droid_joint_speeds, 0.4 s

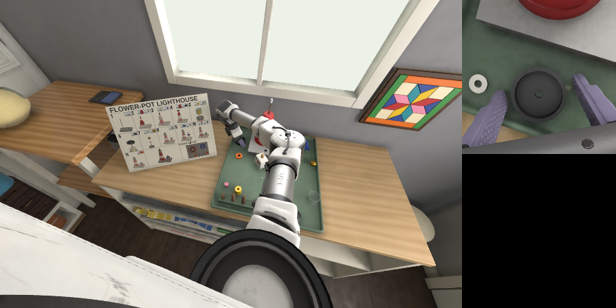R joints 9 80 -101 63 -113 84 114, 866 183 25, 20 -29 -94, -82 -58 0, 75. Torso joints 671. Base. Camera 242 24 697, 60 20 -78, 32 -95 0

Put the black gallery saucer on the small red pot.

[0.00, 0.00, 0.00, 0.00, 0.00, 0.00, 0.00, 0.68, 0.000, 0.000, 0.000, 0.000]
